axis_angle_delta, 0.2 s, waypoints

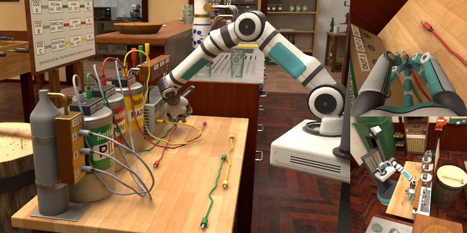R 707 -90 56, 22 -70 -68, -20 65 -73, 10, tips 0 -13 142, 11 -4 142, 9 9 143, -10 10 143, -12 -4 142. Base. Camera -281 1355 547, 56 -79 -27, -82 -58 0

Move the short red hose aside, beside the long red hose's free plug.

position: 0.0 0.0 1.5; rotation: -0.05 0.56 -0.83 0.1; gripper: 0.0; thumb: 0.0 0.7 -0.4; index: -1.0 0.4 -0.6; middle: -1.0 -0.9 -0.8; ring: 1.0 -0.9 -0.8; little: 1.2 0.4 -0.7
base: 0.0 0.0 0.0
